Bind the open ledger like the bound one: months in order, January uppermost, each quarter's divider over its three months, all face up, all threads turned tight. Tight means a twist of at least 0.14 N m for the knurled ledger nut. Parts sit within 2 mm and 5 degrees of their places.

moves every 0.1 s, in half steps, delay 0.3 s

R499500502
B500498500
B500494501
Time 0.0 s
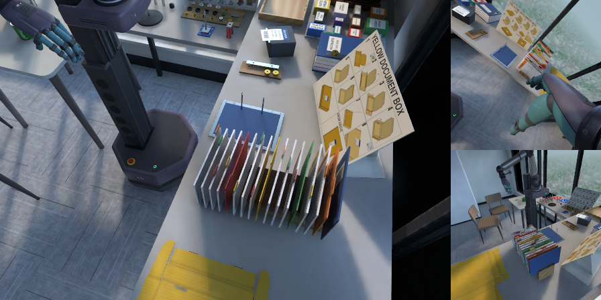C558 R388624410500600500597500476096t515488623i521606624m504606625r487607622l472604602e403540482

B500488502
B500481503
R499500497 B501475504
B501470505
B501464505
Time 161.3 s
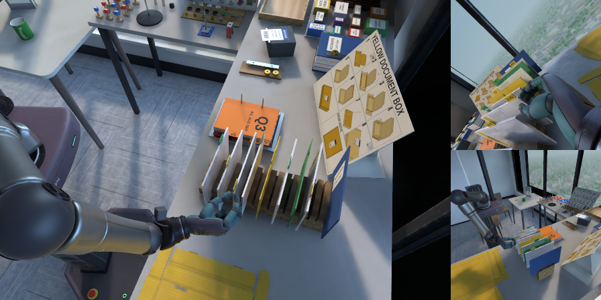C558 R500681328555514582583498445009t515535624i524559625m506559625r490540566l479539559e433594283

Rt500505500i500496500m500495500
R499498502
Ri500495500m500495500
Rt500499500i500495500m500499499
R498498503i499495500
Rt502516494i498495497m499492496r500500498l500500499
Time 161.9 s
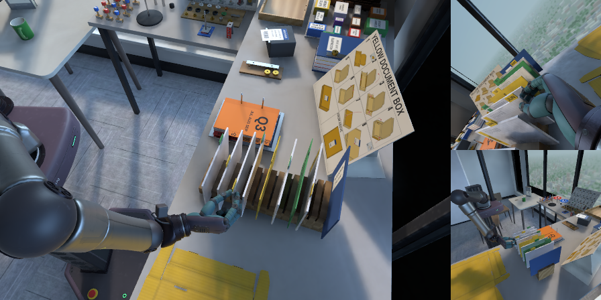C558 R501681329555514582583498444004t515537624i524556625m506556626r490540566l479539559e433594284

Rt504531486i496489494m499486493r500500497l500500497
Rt506540478i496483490m499481489r500500497
Rt506537479i496482491r500500497l501501497
R498500499t506535480i498481491m499480489r500500497
Rr500500497l501501498
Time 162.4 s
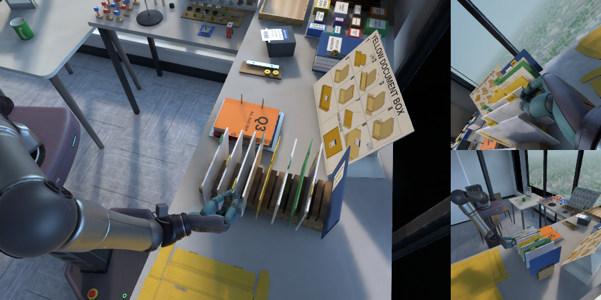C558 R501681330555514582583498444000t515540624i523554625m506555625r490540565l479539558e433594284

R498498499502500501500i494482491r500500497l500500498
hold
Rt505537479i492484492r500501497l500500498
hold
Ri493483491l502498501
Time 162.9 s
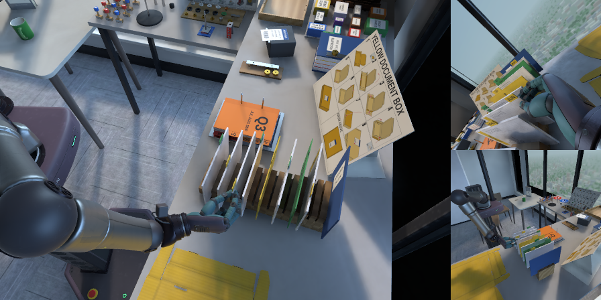C558 R501681330555514582583498445000t515540624i528553625m505554625r490540560l479541554e433594284

R497500501
hold
hold
hold
hold
hold
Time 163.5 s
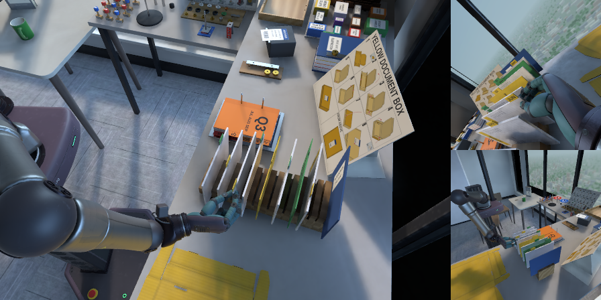C558 R501681330555514582583499445000t514540624i526553625m505554625r490541558l480539554e433593284

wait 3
R496492495
R494484487
R492464483
R491442480
R492416486
R494394491
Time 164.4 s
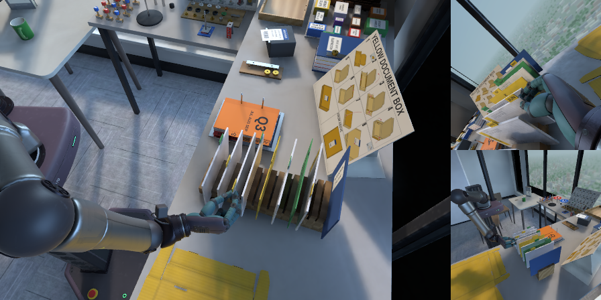C558 R501680329555514582583499445000t514540624i526553625m505554625r490541558l480538554e433593284

R497374498
R498364499
R496360502502500501500
R494364506505500503500
R488382511514500508500
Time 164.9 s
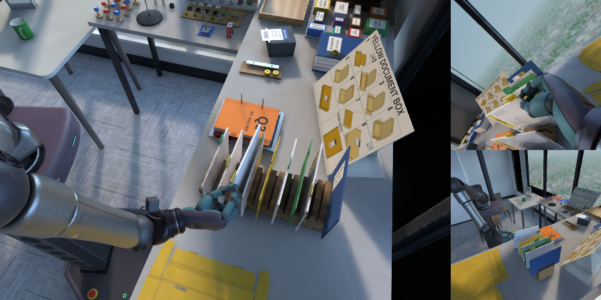C558 R500661326555514582583499444000t514540624i526553625m505554625r490541558l480538554e425577286

R482402517523500512500
R479426527532500517500
R479448538538502521500
R480466547543502526500
R482480555541504528500
